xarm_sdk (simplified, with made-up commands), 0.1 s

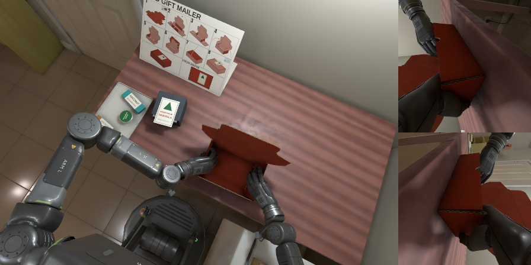R 469 -284 923, 77 -2 -63, 17 97 17, 28, tips 15 43 123, 21 87 125, 5 85 125, -12 81 121, -27 84 110. L 462 -45 913, 75 16 -65, -18 98 4, 4, tips 16 -44 123, 22 -62 124, 5 -64 125, -12 -65 121, -28 -64 109. Base. Camera 273 -99 1870, 26 12 -96, 44 -90 1
right.set_servo_cartesian([468.9, -283.7, 922.9, 164.9, 48.9, 158.8])
right.set_gripper_position(250)
right.move_thumb(15.3, 42.7, 122.6)
right.move_index(21.3, 87.0, 125.4)
right.move_middle(4.5, 84.7, 125.1)
right.move_ring(-12.4, 81.2, 121.4)
right.move_little(-27.1, 84.5, 109.6)
left.set_servo_cartesian([462.5, -45.1, 912.6, 176.5, 49.6, -172.4])
left.set_gripper_position(33)
left.move_thumb(15.6, -44.0, 123.4)
left.move_index(22.0, -61.9, 124.0)
left.move_middle(4.7, -63.6, 124.5)
left.move_ring(-12.1, -64.7, 121.3)
left.move_little(-27.6, -63.8, 108.9)
base.move(0.0, 0.0, 0.0)

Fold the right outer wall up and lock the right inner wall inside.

right.set_servo_cartesian([470.8, -281.6, 924.5, 157.1, 47.3, 152.0])
right.set_gripper_position(554)
right.move_thumb(14.3, 13.7, 123.6)
right.move_index(21.3, 94.1, 125.4)
right.move_middle(3.5, 94.7, 125.1)
right.move_ring(-12.4, 88.7, 121.4)
right.move_little(-27.1, 90.5, 108.6)
left.set_servo_cartesian([463.1, -42.5, 903.3, 176.0, 51.2, -172.6])
left.set_gripper_position(0)
left.move_thumb(21.2, -81.4, 99.2)
left.move_index(20.5, -44.7, 117.0)
left.move_middle(4.9, -52.5, 120.2)
left.move_ring(-11.8, -60.5, 120.1)
left.move_little(-27.0, -62.0, 109.3)
base.move(0.0, -0.1, 0.0)
